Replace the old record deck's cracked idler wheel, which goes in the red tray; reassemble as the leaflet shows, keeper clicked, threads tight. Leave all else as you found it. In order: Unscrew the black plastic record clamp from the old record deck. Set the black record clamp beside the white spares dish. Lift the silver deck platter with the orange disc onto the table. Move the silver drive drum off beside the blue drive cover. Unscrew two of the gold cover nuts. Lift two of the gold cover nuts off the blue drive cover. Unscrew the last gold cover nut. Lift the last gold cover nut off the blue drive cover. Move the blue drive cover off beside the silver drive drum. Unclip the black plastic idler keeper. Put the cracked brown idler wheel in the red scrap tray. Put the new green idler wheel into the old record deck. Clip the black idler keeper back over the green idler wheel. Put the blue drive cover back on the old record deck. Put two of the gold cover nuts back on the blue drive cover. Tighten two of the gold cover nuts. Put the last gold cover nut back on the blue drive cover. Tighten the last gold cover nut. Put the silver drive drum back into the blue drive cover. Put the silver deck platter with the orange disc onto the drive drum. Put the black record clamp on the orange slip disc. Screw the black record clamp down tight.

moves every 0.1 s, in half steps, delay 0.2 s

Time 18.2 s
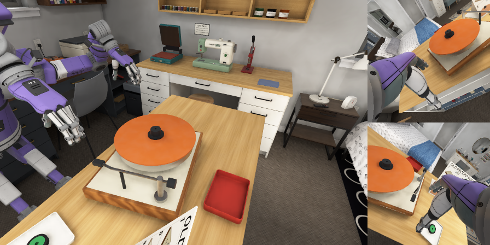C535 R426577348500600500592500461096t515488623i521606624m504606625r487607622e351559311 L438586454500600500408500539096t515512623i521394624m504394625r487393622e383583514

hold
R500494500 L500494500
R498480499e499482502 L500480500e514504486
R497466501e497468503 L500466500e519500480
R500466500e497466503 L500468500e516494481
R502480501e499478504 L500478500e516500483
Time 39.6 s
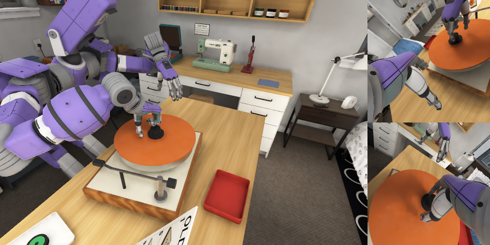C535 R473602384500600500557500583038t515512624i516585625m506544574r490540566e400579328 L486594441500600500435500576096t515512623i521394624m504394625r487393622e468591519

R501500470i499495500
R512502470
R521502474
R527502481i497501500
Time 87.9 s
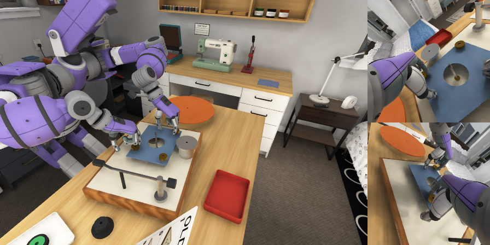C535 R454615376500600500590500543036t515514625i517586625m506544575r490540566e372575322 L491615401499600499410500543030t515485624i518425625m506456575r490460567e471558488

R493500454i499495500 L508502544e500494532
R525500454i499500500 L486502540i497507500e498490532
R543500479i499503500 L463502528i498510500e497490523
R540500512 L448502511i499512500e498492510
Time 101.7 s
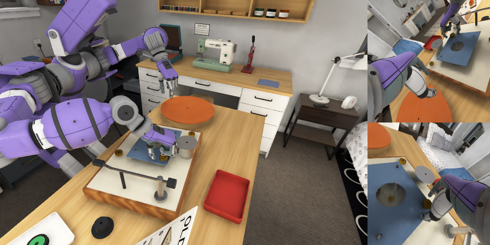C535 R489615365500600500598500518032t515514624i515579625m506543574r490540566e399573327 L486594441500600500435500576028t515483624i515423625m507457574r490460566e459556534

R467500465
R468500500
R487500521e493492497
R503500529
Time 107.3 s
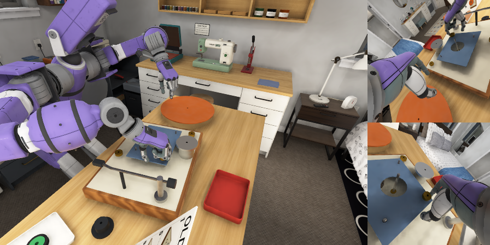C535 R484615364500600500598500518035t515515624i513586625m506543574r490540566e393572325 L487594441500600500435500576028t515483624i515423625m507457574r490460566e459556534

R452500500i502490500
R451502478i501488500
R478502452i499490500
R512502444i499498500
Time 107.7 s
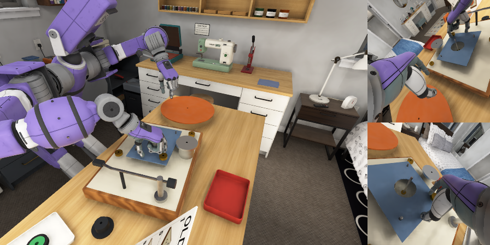C535 R476615367500600500598500519033t515514624i517581625m506543574r490540566e386573324 L487594441500600500435500576028t515483624i515423625m507457574r490460566e459556534

R538500470i499502500
R546500503i499504500
R537498526
R521500534e529492508
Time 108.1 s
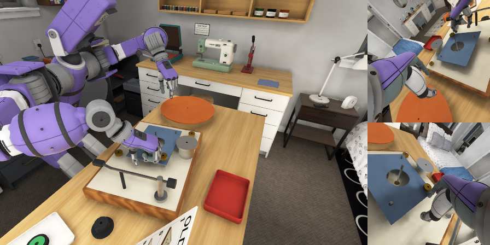C535 R480615359500600500598500518030t515515624i515576625m506543574r490540566e389573324 L487594441500600500435500576028t515483624i515423625m507457574r490460566e459556534

R505500535i500504500e514490503
R492500536i502500500
R477500530i503496500
R465500518i503492500
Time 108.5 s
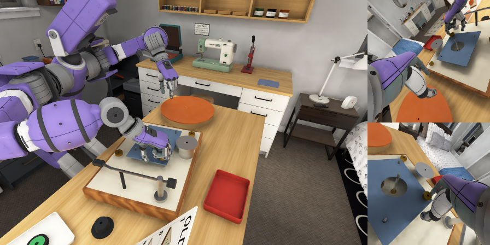C535 R484615364500600500598500518035t515515624i513586625m506543574r490540566e393572325 L487594441500600500435500576028t515483624i515423625m507457574r490460566e459556534

R453500498i502490500
R451502478i500488500
R477502454i499490500
R508502443i499498500
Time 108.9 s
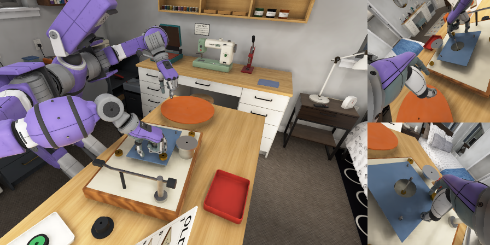C535 R476615367500600500598500519033t515514624i517581625m506543574r490540566e386573324 L487594441500600500435500576028t515483624i515423625m507457574r490460566e459556534

R516500459i499502500
Ri499504500
hold
R498500499
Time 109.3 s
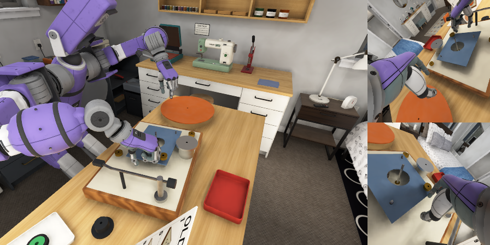C535 R477615357500600500598500518030t515515624i515577625m506543574r490540566e384573323 L487594441500600500435500576028t515483624i515423625m507457574r490460566e459556534

R502500501
R522500509
R538500518
R536502528
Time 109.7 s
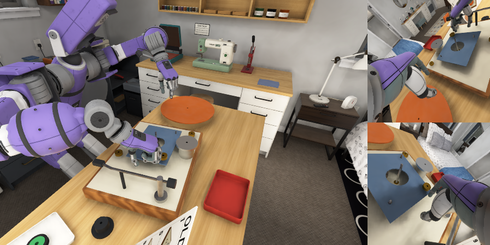C535 R477615358500600500598500518032t515515624i515579625m506543574r490540566e386573324 L487594441500600500435500576028t515483624i515423625m507457574r490460566e459556534

R523502535
R505502535i501503500
R491500533i502500500
R478500528i503496501e493490497
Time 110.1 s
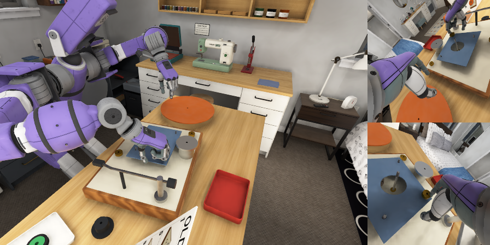C535 R484615362500600500598500517033t515515624i513582625m506543574r490540566e393573325 L487594441500600500435500576028t515483624i515423625m507457574r490460566e459556533

R467500517i503492501
R453500498i502490500
R451502478i500488500
R478502452i499492499
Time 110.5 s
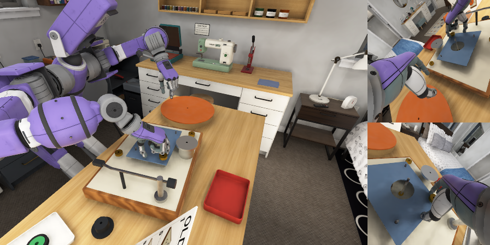C535 R479615368500600500598500519035t515514624i517586626m506543574r490540566e389572324 L487594441500600500435500576028t515483624i515423625m507457574r490460566e459556534

R512500444i499500500
R536500469i499503500
R546500503
R537500526
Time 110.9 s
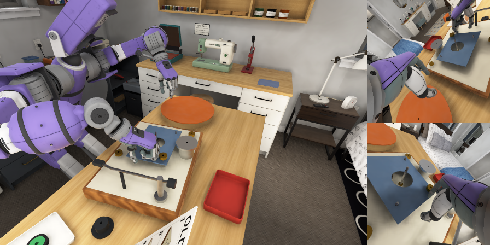C535 R477615358500600500598500518030t515515624i516577625m506543574r490540566e386573324 L486594441500600500435500576028t515483624i515423625m507457574r490460566e459556533

R521500532i500502500
R505500536i501504500
R492500540i502500500
R476500531i503495500
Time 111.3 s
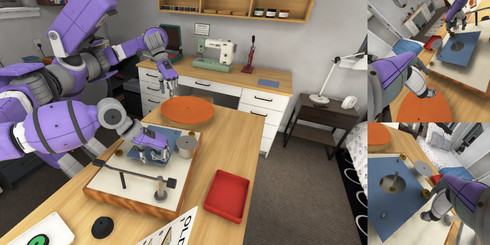C535 R484615362500600500599500517033t515515624i513582625m506543574r490540566e393573325 L487594440500600500435500576028t515483624i515423625m507457574r490460566e459556533

R465500518i503491501
R454502497i501491500
R453502477i500492500
R479500455e461496491
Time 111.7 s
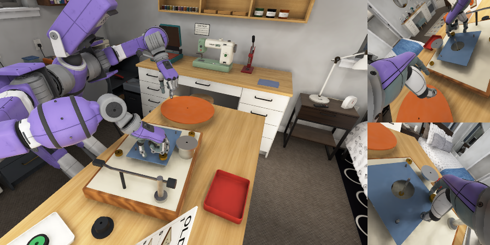C535 R479615368500600500598500519033t515514624i516581626m506543574r490540566e389573324 L487594441500600500435500576028t515483624i515423625m507457574r490460566e459556534

R514500445i499501500
R537500467i499503500
R544502503
R535500525
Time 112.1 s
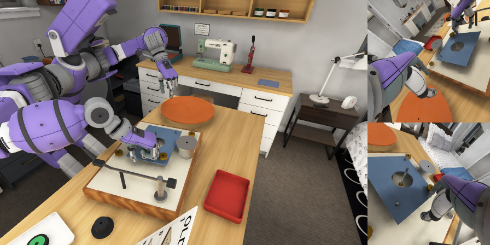C535 R477615358500600500598500518031t515515624i516577625m506543574r490540566e386573324 L486594441500600500435500576028t515483624i515423625m507457574r490460566e459556534

R520500532i500501500
R505498536
R491500533
R476500527i502493500
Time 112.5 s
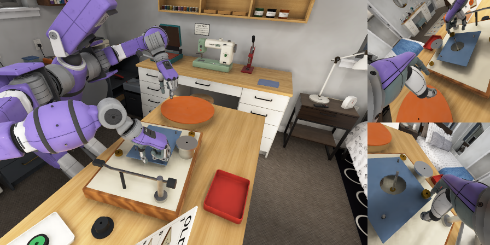C535 R484615362500600500598500518034t515515624i513585625m506543574r490540566e393572325 L487594441500600500435500576028t515483624i515423625m507457574r490460566e459556533

R473500519i501490500
R497502518i501489500
R527502518i500491500
R545502496i500497500
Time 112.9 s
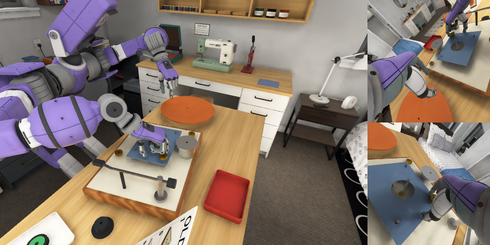C535 R480615368500600500598500518032t515514624i516580625m506543574r490540566e393572325 L486594441500600500435500576028t515483624i515423625m507457574r490460566e459556534

R542500470i499502500
R525498471i499504500
Ri499504500
hold
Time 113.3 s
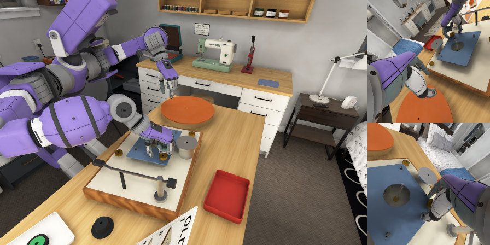C535 R489615366499600500598501518030t515515624i515576625m506543574r490540566e398572327 L487594441500600500435500576028t515483624i515423625m507457574r490460566e459556534

Ri500501500
Rt500503500i500497500
Rt500505500i500495500
Rt500505500i500495500
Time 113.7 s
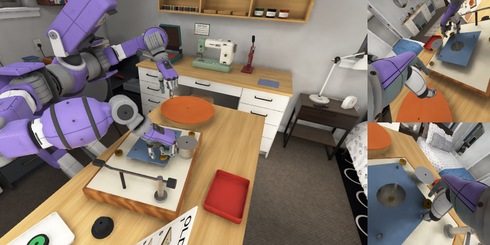C535 R489615365500600500598500518031t515515624i515579625m506543574r490540566e398572327 L487594441500600500435500576028t515483624i515423625m507457574r490460566e459556534

Rt500504500i500495500
Rt500504500i500495500
Rt500504500i500495500
Rt500504500i500495500
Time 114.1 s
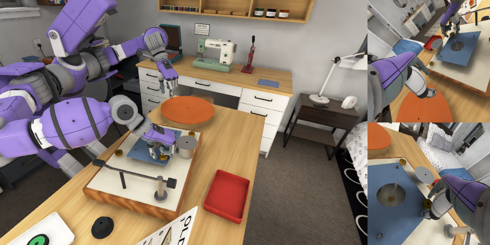C535 R489615365500600500598500518022t515521624i515572625m506543574r490540566e398572327 L487594441500600500435500576028t515483624i515423625m507457574r490460566e459556534

Rt500504500i500495500
Rt500504500i500495500
Rt500504500i500494500
Rt500504500i500494500
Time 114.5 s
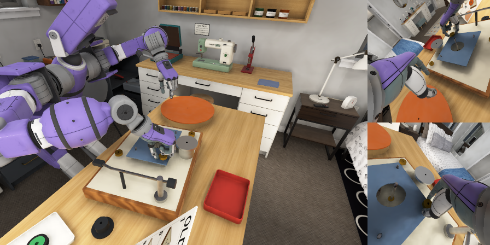C535 R489615365500600500598500518014t515525624i515566626m506543574r490540566e398572327 L487594441500600500435500576028t515483624i515423625m507457574r490460566e459556534

Rt500502499i500497499
Rt500507498i501493497m500500499r500500499
Rt501511497i502489496m500500497r500500497
R500500500500496500500i502489497
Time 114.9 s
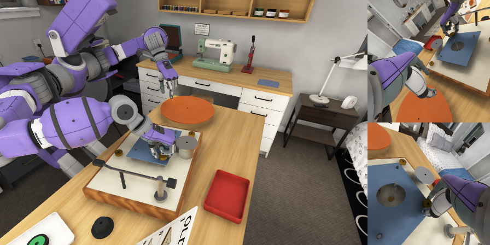C535 R489615365500600500598500518013t515526624i515565625m506543574r490540566e398572327 L487594441500600500435500576028t515483624i515423625m507457574r490460566e459556534

R500500500500476500500t501511497m500500497r500500497e498498499
R500500500500452500500m500500497r500500497
R501500498500442500500m500500497
R500500500500442500500m500500497r500500497
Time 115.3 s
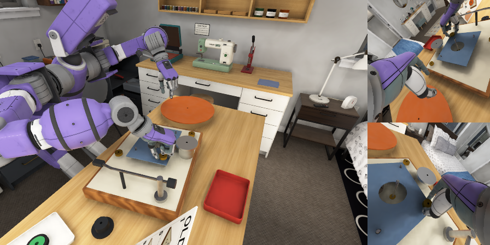C535 R489615365500600500594500535011t515528624i516564625m507543570r490540562e398572327 L487594441500600500435500576028t515483624i515423625m507457574r490460566e459556534

R500498500500452500500
R500496500500464500500m500500497r500501497
R500490500500482500500
R500482500m500500497r500501498
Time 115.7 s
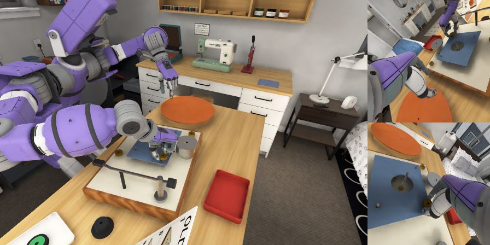C535 R489614365500600500576500565011t515528624i516564625m507543566r490541559e402575328 L487594441500600500435500576028t515483624i515423625m507457574r490460566e459556534

R503476497500504500500
R506476491500512500500e500482500
R514484482500526500500i501488497m500501499r500501499
R521494474500540500500
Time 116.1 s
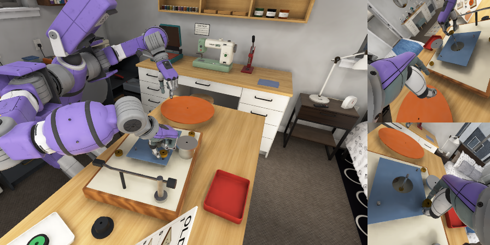C535 R490610365500600500576500565011t515528624i516564625m507543564r490542557e402572329 L487594441500600500435500576028t515483624i515423625m507457574r490460566e459556534

R529498466498550499500
R530500463498556499500
R530500463501556498500
R529504464501554498500
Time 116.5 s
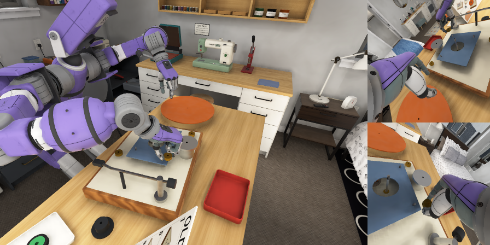C535 R495609358499600500594501535012t515527624i515564626m507544563r490543556e402571329 L487594441500600500435500576028t515483624i515423625m507457574r490460566e459557533

R525520471498544499500
R517540479498532499500e509502504
R509558489e500508500
R503558497499504497500e503518499
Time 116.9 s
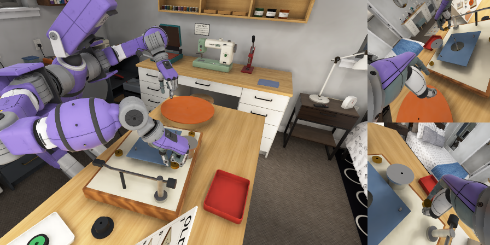C535 R500614352500600500600500503012t515527624i515564626m507544563r490543556e404571330 L487594441500600500435500576028t515483624i515423625m507457574r490460566e459556533

R500548500500502500500
R500530500
R500510500
hold
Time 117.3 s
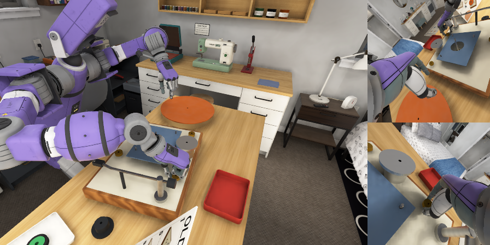C535 R501624351500600500600500500012t515527624i515564626m507544563r490543556e404574330 L487594441500600500435500576028t515483624i515423625m507457574r490460566e459557533

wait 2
Rt500505499i501494498
Rt500501500i500499500
Rt500499500i500501500
Rt500499500i500502500
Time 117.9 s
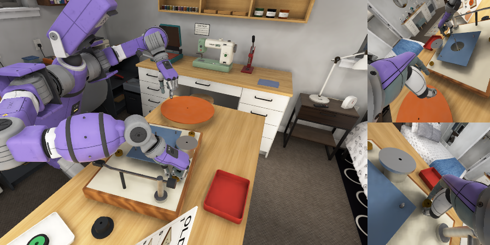C535 R501624351500600500600500500013t515527624i515564625m507544563r490543556e404574330 L487594441500600500435500576028t515483624i515423625m507457574r490460566e459557533

Rt500498500i500502500
Rt500498500i500503500
Rt500492500i500511500m500499504r500499504
Ri500513499m500499506r500499505
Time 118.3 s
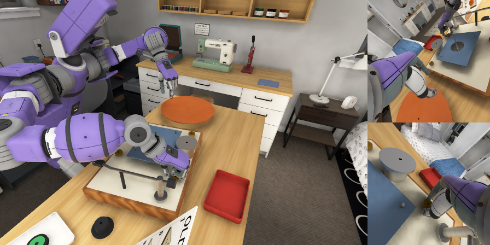C535 R501624351500600500600500500016t515525624i515566625m507544563r490543556e404574330 L487594441500600500435500576028t515483624i515423625m507457574r490460566e459557533

Rt500495500i500508500m500500506r500499505
Ri500501500m499500506r500499505
Rm499500505r500499505
Rm500500504
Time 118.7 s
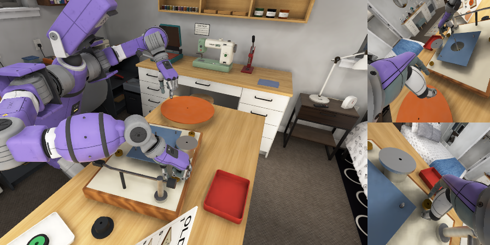C535 R501624351500600500600500500028t515518624i515578625m507544569r490541561e404574330 L487594441500600500435500576028t515483624i515423625m507457574r490460566e459557533

hold
Rr500500501
R500498500
R500494500
R500480500
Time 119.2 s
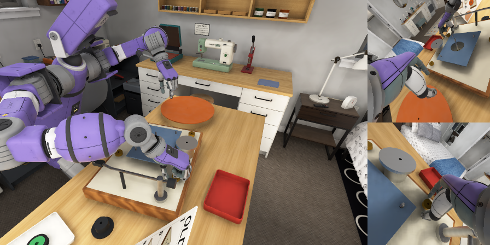C535 R501624351500600500600500500028t515517624i515577625m506544574r490540566e404574330 L487594441500600500435500576028t515483624i515423625m507457574r490460566e459557533

R500460500
R500438500
R499420502
R500416500
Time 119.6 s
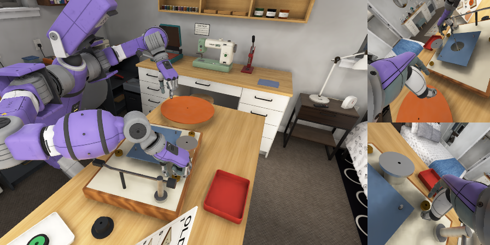C535 R501618351500600500600500500028t515517624i515576625m506544574r490541566e404572330 L487594441500600500435500576028t515483624i515423625m507457574r490460566e459557533

R500434500
R500458500e500476504
R500482500e501486503
hold
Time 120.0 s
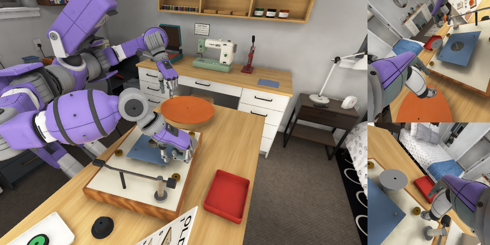C535 R500603351500600500600500501028t515517624i515576625m506544574r490541566e405566331 L487594441500600500435500576028t515483624i515423625m507457574r490460566e459557533

hold
hold
Lt500501501i500499501m500500501
Lt500507502i501492502m499499512r500501505
Lt500517501i503481501m498489532r499499525
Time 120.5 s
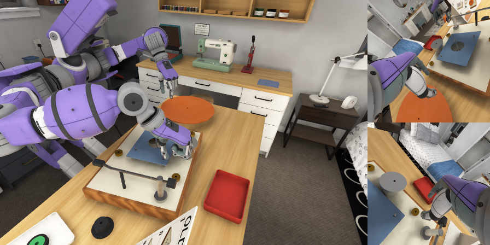C535 R500601351500600500600500500028t515517624i515576625m506544574r490541566e405566331 L487594441500600500435500576028t515483624i515423625m507457574r490460566e459557533

Lt500524499i505478499m498461546r497473550
Lt500522497i504482497m498441536r497445549
Li504489498m500456517r498437527
Lm500475502r500463505
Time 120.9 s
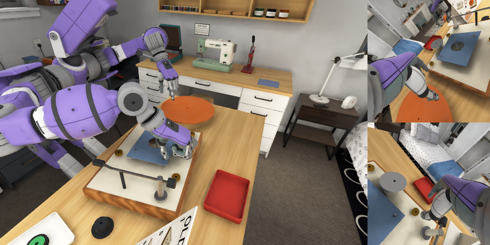C535 R500601351500600500600500500028t515517624i515576625m506544574r490541566e405566331 L487594441500600500435500576071t515504625i518402626m504434618r488448608e459557533

Lm500489500r500482498
hold
Lm500497500r500496499
Rt500499501i500502501m500500502
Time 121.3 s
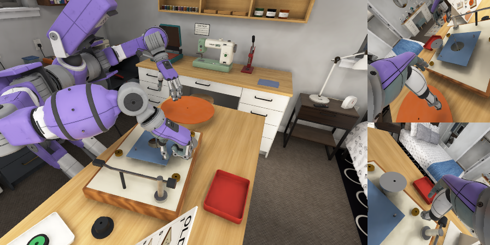C535 R500601351500600500600500500028t515517624i515576625m506544574r490541566e405566331 L487594441500600500435500576096t515512623i521394624m504395626r487396622e459557533

Rt500492502i501510502m499501514r500498506
Rt500482501i503520501m498514535r499503529
Rt500476498i505522498m498545546r497532552
Rt500479497i505518497m498554534r496559546
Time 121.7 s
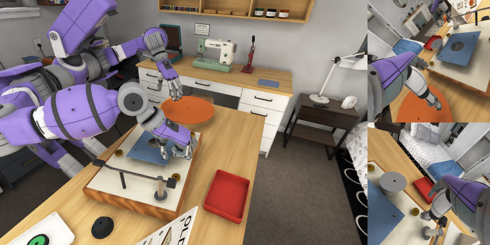C535 R500601351500600500600500500043t515509626i516588627m505545591r490538576e405566331 L487594441500600500435500576096t515512623i521394624m504394626r487393622e459557533

Rm500546514r498556524
Rm500524502r501533504
Rr501516498
hold
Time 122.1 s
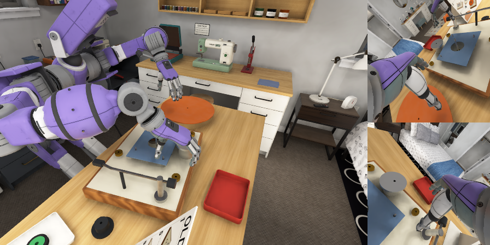C535 R500601351500600500600500500096t515488623i521606624m504603626r487599623e405566331 L487594441500600500435500576096t515512623i521394624m504394626r487393622e459557533

Rr500505499
R498500499502502501500t500509501i500492501m500497499r500496500 L501500498499496502500t500491502i500508502m500504500r500504500
R493500501506514502500t500514501i500487501m500491499r500489500 L501502492497484507500t500485502i500514502m500509500r500509500
R488498504510526506500t500515501i500486501m500488500r500488500 L502504484495470513500t500484501i500515501m500511500r500512500
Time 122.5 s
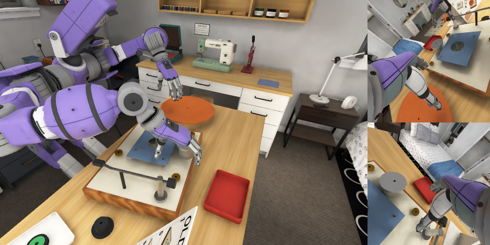C535 R500601351500600500600500500096t515490623i521603625m504605625r488606622e405566331 L487594441499600500434500575096t515511623i521396625m504395626r487395622e459557533

R483498506515536510500t500513500i500488500m500487500r500488500 L503504477495456517500t500489500i500510500m500511500r500512500
R479500509517542511500t500513500i500488500m500487500r500488500 L503506475494448521500t500491500i500509500m500511500r500512500
R477500508519546512500t500514500i500489500m500488500r500488500 L502506473493446523500t500488500i500510500m500511500r500512500e513482462
R475498507521548513500t500513500i500488500m500488500r500488500 L502506473491446522500t500488500i500510500m500512500r500512500e511482461
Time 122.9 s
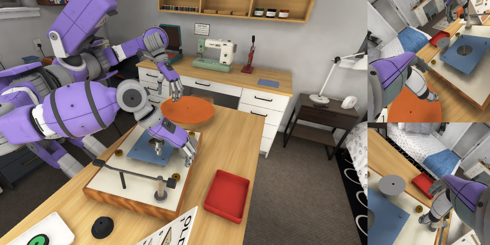C535 R497601353495599511597508476064t515509624i521585625m504589625r488589622e405565331 L487595436488599494415493553067t515493625i521413626m504409626r487410622e462555527

R475498509521548513500t500510500i500488500m500488500r500488500 L502506473491446522500t500490500i500510500m500512500r500512500
R475500507519546512500t500502500i500495500m500489500r500490500 L502508475494446521500t500491500i500506500m500512500r500511500
R475500507519546512500t500501500i500496500m500495500r500495500e496488500 L502506475494446521500t500498500i500507500m500506500r500505500
R475500507521546513500t500502500m500497500r500497500 L502506475493446523500t500497500m500505500r500504500
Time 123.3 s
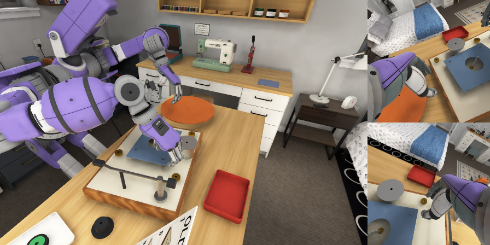C535 R491601355494596528581521446037t515521624i521572626m504574625r488574622e404564331 L487596430476595480404479516040t515480625i521425626m504424626r487425622e465552519

R475500509521546513500t501507499i500494499 L501506477491446522500t500495499i500506499m500503499
R475500509519546512500t500499500i500499500m500499500 L501508477491446522500t500500499i500501500m500501500r500501500e505490465
R473500508519546512500t500499500i500501500 L502508475493446523500t500499500m500501500
R473500508521546513500t500499500 L500506474494446521500t500501500i500499500
